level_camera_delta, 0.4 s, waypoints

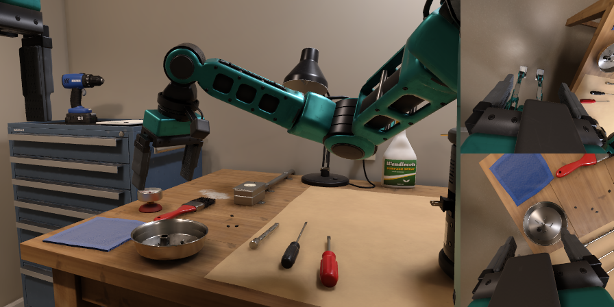R -122 135 653, -24 94 24, 72 0 70, 94. L -222 7 332, 0 100 0, 44 0 90, 94. Camera 1052, 0 14 99, 100 1 0

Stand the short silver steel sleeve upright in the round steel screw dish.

done
